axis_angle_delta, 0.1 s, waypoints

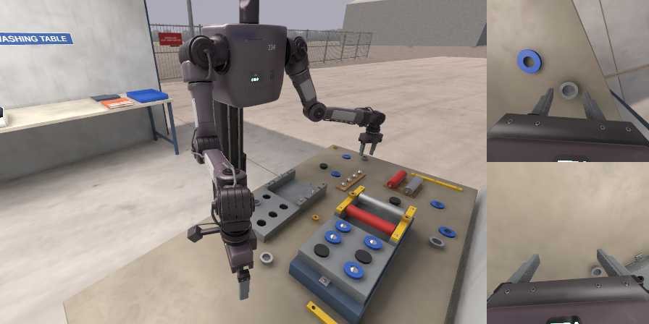R 489 -393 121, 0 0 -100, -93 38 0, 110. L 312 665 45, 0 0 -100, 48 88 0, 54. Base. Camera 778 -598 619, -69 54 -48, 62 78 0

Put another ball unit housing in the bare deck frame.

right position: 0.0 0.0 0.0; rotation: 0.08 -0.27 -0.96 0.9
left position: 0.0 -0.1 0.0; rotation: -0.25 0.10 -0.96 0.8
base: 0.0 0.0 0.0
